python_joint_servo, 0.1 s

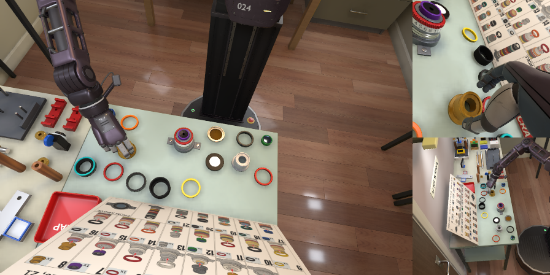R joints 92 70 -119 95 111 -30 -36, 482 -292 52, 0 0 -100, 71 71 0, 51, tips 13 7 105, 20 71 106, 6 72 105, -8 34 55, -18 33 50. Torso joints 670. Base. Camera 712 -69 621, -46 0 -89, -16 98 8
arm.servo_j([1.604, 1.218, -2.076, 1.664, 1.944, -0.515, -0.632])
arm.gripper.move(0.051)
arm.move_thumb(0.013, 0.007, 0.105)
arm.move_index(0.020, 0.071, 0.106)
arm.move_middle(0.006, 0.072, 0.105)
arm.move_ring(-0.008, 0.034, 0.055)
arm.move_little(-0.018, 0.033, 0.050)
torso.move(0.670)
base.move(0.000, 0.000, 0.000)

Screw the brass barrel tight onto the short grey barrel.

arm.servo_j([1.569, 1.207, -2.071, 1.647, 1.957, -0.491, -0.655])
arm.move_middle(0.006, 0.071, 0.105)
arm.move_ring(-0.009, 0.034, 0.056)
arm.move_little(-0.018, 0.033, 0.049)
